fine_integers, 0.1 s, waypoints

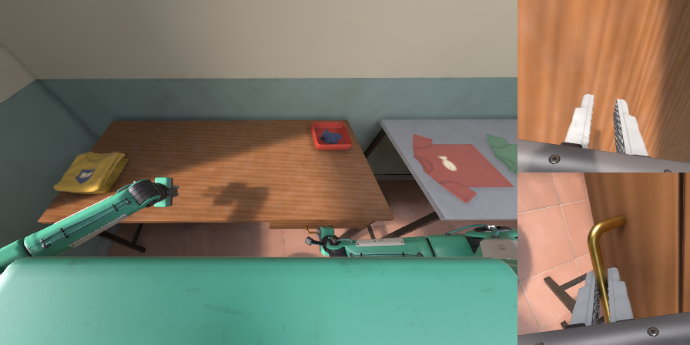R 379 -288 691, 60 0 -80, 80 1 60, 10. L 506 366 865, 53 0 -85, 85 0 53, 22. Base. Head 0 54. Camera 124 0 1538, 58 0 -81, 0 -100 0
37950,-28780,69121,18473,18645,6132,981,50571,36626,86524,19073,19047,5395,2181,0,0,0,5,9485

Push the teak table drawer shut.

38223,-28872,69329,18501,18519,6200,513,50630,36667,86475,18992,18975,5477,2181,11,-12,2,0,9543
